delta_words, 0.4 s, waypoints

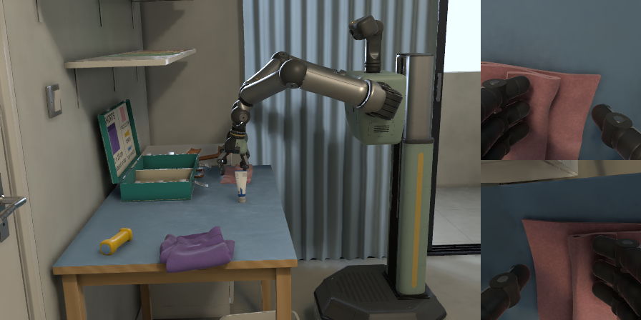R -45 534 2128, -17 99 0, 99 17 1, 55, tips 0 -37 145, 23 36 146, 0 36 146, -23 36 146. L -50 534 1948, -18 98 0, -98 -18 1, 55, tips 0 37 145, 23 -35 146, 0 -35 146, -23 -36 147. Base. Camera 1352, -1 24 97, 100 3 0

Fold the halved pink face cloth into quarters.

R left 10 down 1 tipaway 0 open 1t500499500i500500500m500499500r500499500 L left 8 near 1 tipaway 0 open 1t500500500i500500500m500500500r500500500 B500500500
